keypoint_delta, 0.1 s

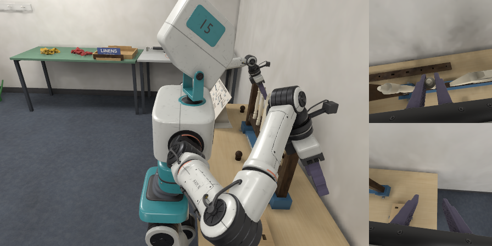R 366 441 488, 50 87 -5, -9 0 -100, 65. L 525 586 1409, 51 86 0, -1 1 -100, 22. Base. Camera 958, 1 49 87, 100 -3 0

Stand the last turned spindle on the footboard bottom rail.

L500500500500500483500500517 B500500500
